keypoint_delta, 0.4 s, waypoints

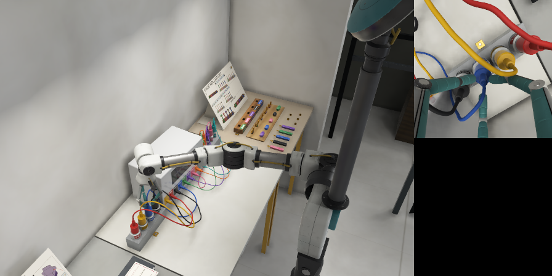R -273 1321 1207, -5 100 1, -100 -5 1, 28, tips 0 -20 199, 15 9 200, -20 11 199. Base. Camera 2341, 0 62 79, 100 0 0

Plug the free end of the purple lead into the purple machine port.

R498480500495500501504500501t500500500i501499500m500500500
